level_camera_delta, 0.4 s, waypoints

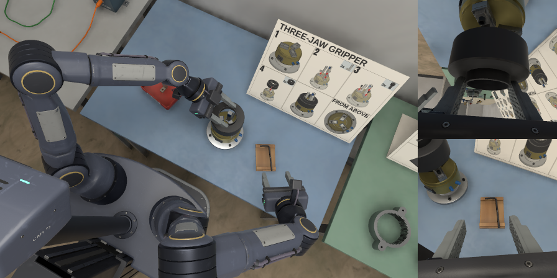R 200 863 118, -3 71 71, 100 -1 5, 59. L 58 848 309, 69 67 -28, 37 0 93, 59. Base. Camera 1915, 0 96 26, 100 0 0

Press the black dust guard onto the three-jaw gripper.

R500500500500500500500 L500515500500500500491 B500500500
